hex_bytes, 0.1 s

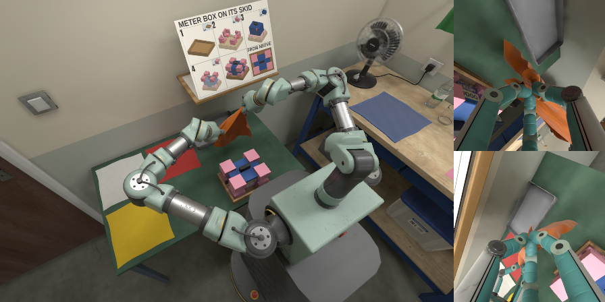R 81 669 734, -31 79 54, 39 62 -69, 0, tips 0 -7 148, 8 2 149, 1 3 143. L -47 772 668, 27 76 59, -55 -38 74, 0, tips 0 12 145, 3 -3 142, -7 -3 143. Base. Camera 993, 0 81 59, 100 0 0

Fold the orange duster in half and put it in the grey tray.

7DA7DD7D77E8802801B418008008008008008008008008007FE7FA8248697A97DADF9800800800800800800800800800800800800
